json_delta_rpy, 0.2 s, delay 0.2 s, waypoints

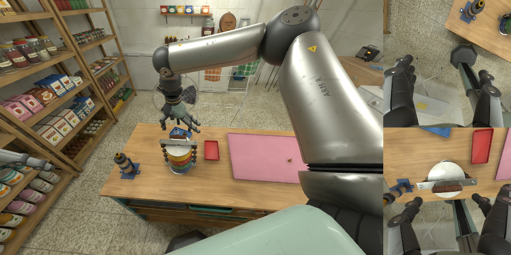R 555 -72 329, 0 -1 -100, -34 -94 1, 102, tips 0 -61 145, 23 101 131, 0 58 147, -23 101 131. L 392 371 446, 0 0 -100, 0 -100 0, 126, tips 0 76 145, 23 -74 147, 0 -74 147, -23 -74 147. Base. Head -16 45. Camera 133 -21 755, 68 -20 -71, -28 -96 0

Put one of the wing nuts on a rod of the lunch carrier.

{"right": {"position": {"x": -0.4, "y": 0.0, "z": -0.7}, "rotation": {"roll": 0.3, "pitch": -0.3, "yaw": 0.0}, "thumb": {"thumb_x": 0.0, "thumb_y": -0.3, "thumb_z": 0.7}, "index": {"index_x": 0.0, "index_y": 1.9, "index_z": -1.8}, "middle": {"middle_x": 0.0, "middle_y": 0.2, "middle_z": 0.0}, "ring": {"ring_x": 0.0, "ring_y": 1.6, "ring_z": -1.5}}, "left": {"position": {"x": -0.4, "y": -0.2, "z": -0.5}, "rotation": {"roll": 0.1, "pitch": -0.1, "yaw": 0.0}}, "base": {"forward": -0.3, "left": -0.6, "turn_left": 0.0}, "head": {"pan": 0.1, "tilt": 0.0}}
